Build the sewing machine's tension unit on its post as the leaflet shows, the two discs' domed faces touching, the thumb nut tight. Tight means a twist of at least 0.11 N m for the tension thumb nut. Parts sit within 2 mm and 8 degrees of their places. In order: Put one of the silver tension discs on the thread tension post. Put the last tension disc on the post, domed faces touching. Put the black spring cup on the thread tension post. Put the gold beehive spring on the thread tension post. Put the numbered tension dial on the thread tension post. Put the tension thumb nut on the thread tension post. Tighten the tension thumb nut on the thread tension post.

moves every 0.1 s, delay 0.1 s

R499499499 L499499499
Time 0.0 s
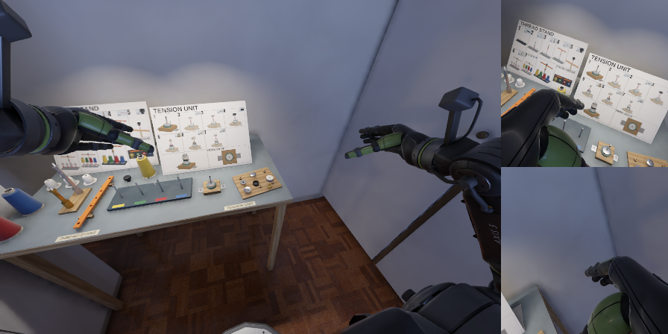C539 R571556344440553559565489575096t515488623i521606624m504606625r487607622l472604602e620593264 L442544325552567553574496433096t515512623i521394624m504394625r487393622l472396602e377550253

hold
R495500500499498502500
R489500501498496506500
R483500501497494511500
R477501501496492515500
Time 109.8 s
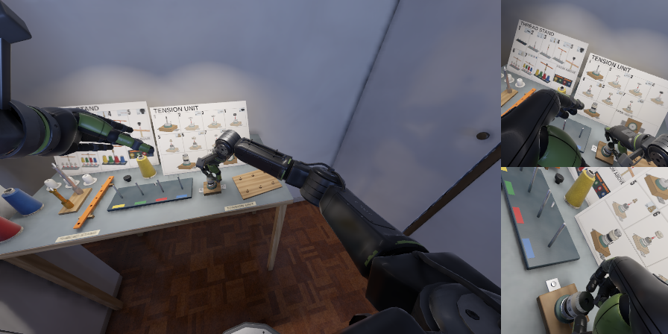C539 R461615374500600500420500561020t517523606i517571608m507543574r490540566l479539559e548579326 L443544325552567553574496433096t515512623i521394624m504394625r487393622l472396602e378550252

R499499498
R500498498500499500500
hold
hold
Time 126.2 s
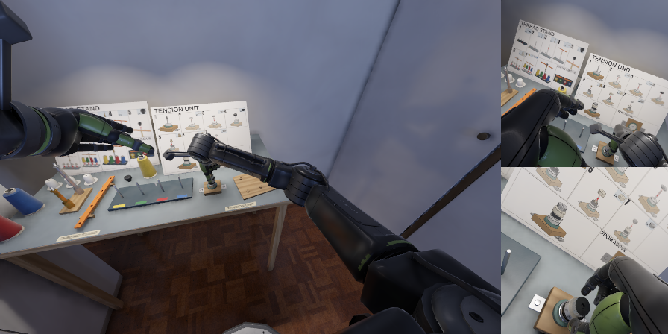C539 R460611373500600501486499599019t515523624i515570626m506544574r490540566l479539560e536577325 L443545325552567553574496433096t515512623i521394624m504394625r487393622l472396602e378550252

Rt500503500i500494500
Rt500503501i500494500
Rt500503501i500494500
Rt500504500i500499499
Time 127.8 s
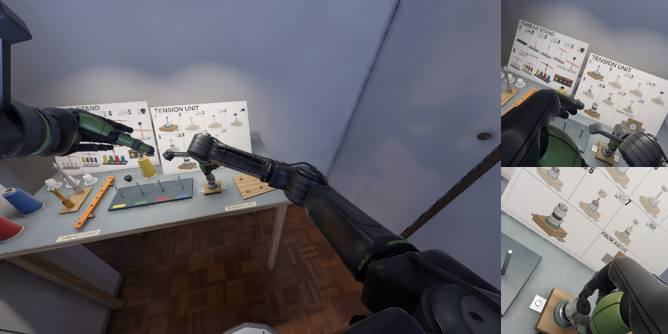C539 R460611373500600501485499599008t515530624i516562626m506544566r490541558l478541553e537577325 L443545325552567553574496433096t515512623i521394624m504394625r487393622l472396602e378550252

hold
Rm500501498r499501499l500501499
R503499499500505500500
R503499499500512500500
R502498499500516500500r500502499
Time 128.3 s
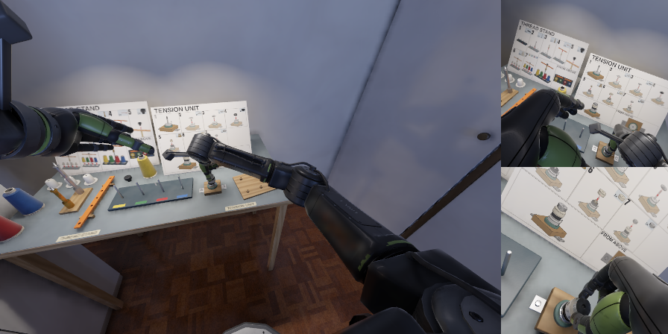C539 R460611373500600501490499600009t515530624i516562626m506545563r490542556l478542551e535577324 L443545325552567553574496433096t515512623i521394624m504394625r487393622l472396602e378550252

R502498499500516500500
R503498499500512500500
hold
hold
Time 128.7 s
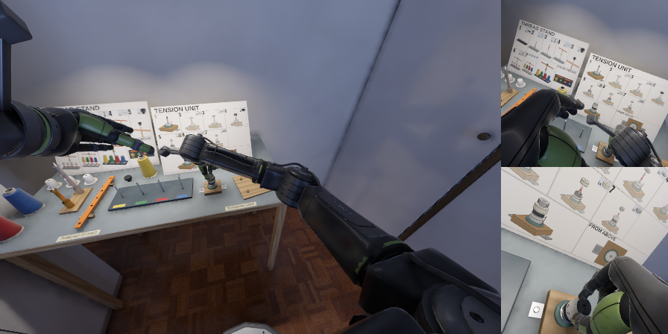C539 R460611373500600501509499600009t513530624i516562626m506545563r490543556l478542551e531577323 L443545325552567553574496433096t515512623i521394624m504394625r487393622l472396602e378550252

R503499498500505500500t507530488
R503499498500510500500
R503498499500512499500
R502498498500512499500
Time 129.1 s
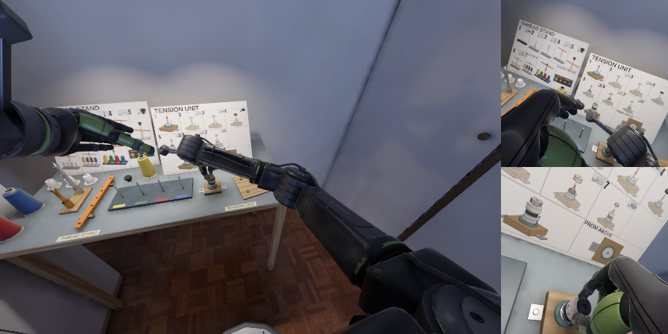C539 R460611373499600501518499598009t514530624i516562626m506545563r490543556l478542551e527576322 L443545325552567553574496433096t515512623i521394624m504394625r487393622l472396602e378550252

R502498498500508500500
hold
hold
R502498498500509500500
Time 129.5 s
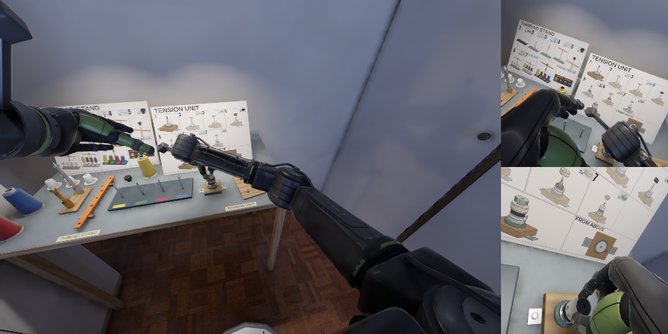C539 R460611373500600501527499596009t514530624i516562626m506545563r490543556l478542551e526576322 L443545325552567553574496433096t515512623i521394624m504394625r487393622l472396602e378550252

R502499498500518500500e481488496
R502499498499521500500t507530488i505469486e479481496
R502498498499520500500e479480495
R502498498500513500500
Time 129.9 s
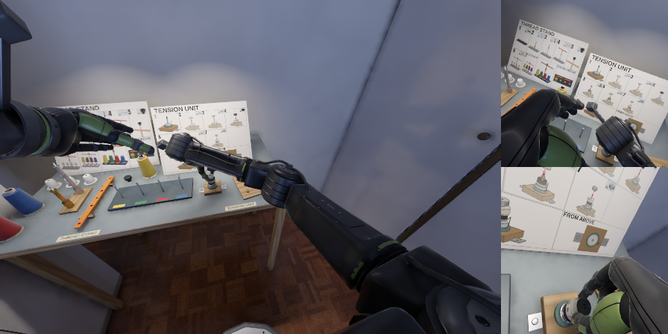C539 R460611373500600500549500587008t515530624i516563626m506545563r490543556l478542551e518570320 L443545325552567553574496433096t515512623i521394624m504394625r487393622l472396602e378550252

hold
hold
R502499499500500500500
hold
